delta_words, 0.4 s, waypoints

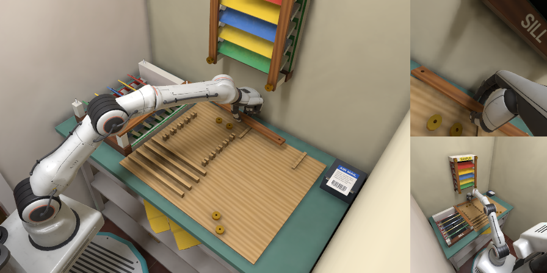R 181 973 1072, 9 99 8, 73 -12 68, 28, tips 21 42 176, 33 92 178, 9 92 177, -14 58 81, -31 59 73. Base. Camera 1034, 1 72 70, 100 -2 0

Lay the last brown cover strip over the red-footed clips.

R left 47 up 63 near 39 tipnear 1 ccw 8 close 14t503529490i498486496m499486494r500503499l501500500 B500500500
